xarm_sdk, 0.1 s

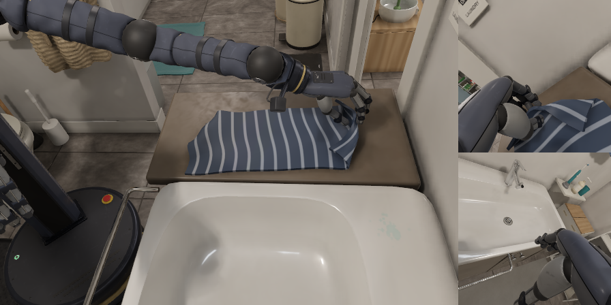R 553 101 1092, 0 0 -100, 100 0 0, 96, tips 15 -12 123, 21 106 124, 4 106 125, -13 107 122, -28 104 102. L 664 690 886, 29 29 -91, -65 -64 -41, 15, tips 16 -38 123, 22 -66 126, 4 -69 125, -13 -68 123, -30 -72 112. Camera 980 195 1434, -58 34 -74, 61 78 -12
right.set_servo_cartesian([552.6, 101.2, 1092.4, 179.8, 0.0, 90.0])
right.set_gripper_position(850)
right.move_thumb(14.9, -12.0, 123.1)
right.move_index(21.1, 105.6, 124.2)
right.move_middle(3.9, 106.3, 125.3)
right.move_ring(-12.6, 106.7, 121.6)
right.move_little(-28.2, 104.3, 102.2)
left.set_servo_cartesian([664.5, 690.0, 885.7, -155.7, 0.0, -45.3])
left.set_gripper_position(130)
left.move_thumb(16.2, -37.8, 122.9)
left.move_index(22.2, -65.6, 126.1)
left.move_middle(3.8, -69.3, 125.4)
left.move_ring(-12.9, -67.8, 123.4)
left.move_little(-29.6, -71.7, 112.1)

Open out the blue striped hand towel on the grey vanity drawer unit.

right.set_servo_cartesian([553.0, 100.9, 1092.2, 179.9, -0.1, 90.0])
left.set_servo_cartesian([666.2, 691.4, 887.4, -155.7, 0.1, -45.2])
left.set_gripper_position(612)
left.move_thumb(14.7, -3.3, 124.1)
left.move_index(20.8, -87.1, 125.3)
left.move_middle(4.1, -85.4, 125.3)
left.move_ring(-12.6, -87.1, 121.1)
left.move_little(-27.9, -86.1, 109.8)
